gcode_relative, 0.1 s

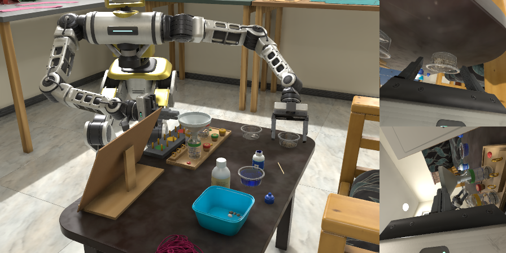R 485 234 141, 31 95 3, -1 4 -100, 0. L 382 610 25, 70 -10 -71, 14 99 0, 92. Base. Camera 1608 360 586, -92 -7 -39, -7 100 -1

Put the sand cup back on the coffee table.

T1 G91 G1 X0.0 Y0.0 Z0.0 A0.0 B0.0 C0.0 S0.3
T2 G91 G1 X-0.1 Y0.0 Z0.5
